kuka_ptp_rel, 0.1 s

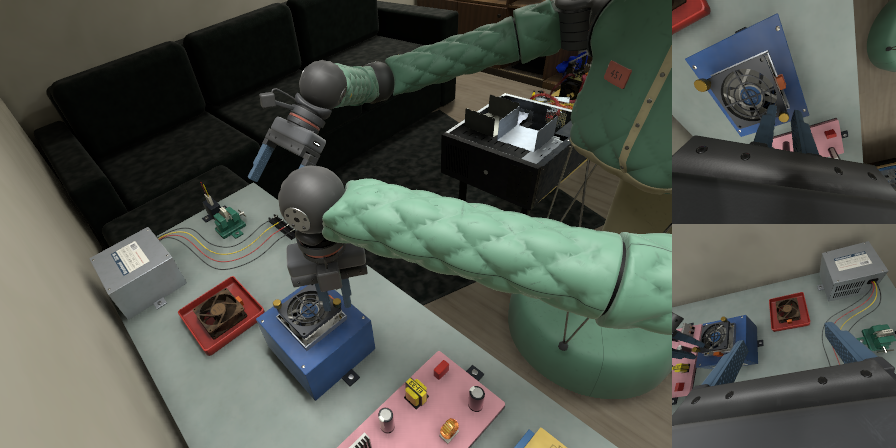R joints 73 31 -58 99 -133 74 37, 950 -52 227, 71 28 -64, 37 -93 0, 108. L joints 92 35 -86 81 -89 95 -58, 919 188 136, 0 0 -100, -97 24 0, 22. Torso joints 539. Camera 991 620 670, -16 -74 -65, -93 34 -15

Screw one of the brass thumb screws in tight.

L: PTP_REL {A1 -0.11, A2 0.06, A3 0.16, A4 0.09, A5 -0.13, A6 -0.14, A7 11.73}
